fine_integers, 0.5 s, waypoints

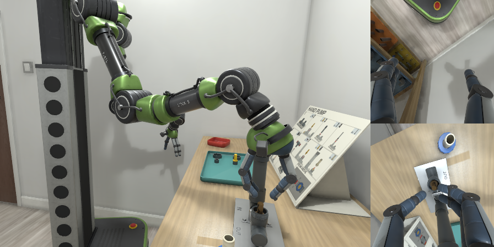R 533 -635 880, 0 0 -100, -85 53 0, 22, tips 0 -20 145, 12 19 147, -12 19 147. L 379 251 688, 0 0 -100, -50 87 0, 126, tips 0 75 145, 12 -74 147, -12 -74 147. Camera 306 -1046 1103, 12 98 -18, 99 -11 3
53259,-63499,87976,-15263,27419,-53,2247,0,-2044,14527,1152,1919,14666,-1151,1907,14661,37903,25146,68797,8078,-30316,-21,12610,0,7518,14543,1152,-7409,14653,-1151,-7408,14653

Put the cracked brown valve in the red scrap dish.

53243,-63587,85020,-15294,27478,-16,2290,0,-2085,14501,1152,1946,14698,-1152,1915,14632,37900,25137,68804,8078,-30318,-18,12610,0,7519,14543,1151,-7410,14652,-1151,-7410,14652
